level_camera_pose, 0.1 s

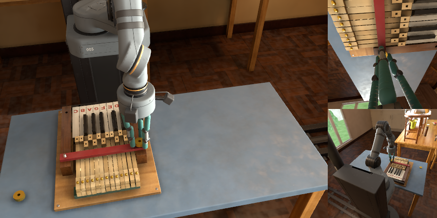R -76 758 686, 0 100 0, -77 0 64, 28. Base. Camera 840, 0 67 74, 100 0 0
R481690422500600500423500564028 B500500500

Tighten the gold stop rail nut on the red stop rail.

R481689422500600500461500592018
